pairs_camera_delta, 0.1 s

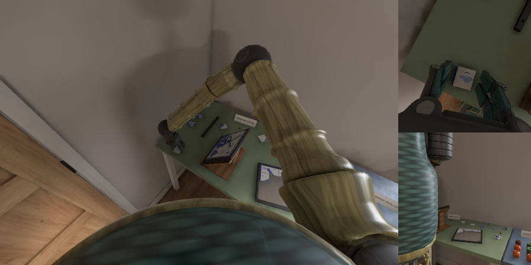R -136 80 1021, 11 44 89, 92 31 -26, 63. Camera 884, 0 -64 -77

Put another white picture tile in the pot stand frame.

position x=+2 y=+10 z=+14 rotation rx=+0.0 ry=+0.3 rz=+0.4 grip=-18
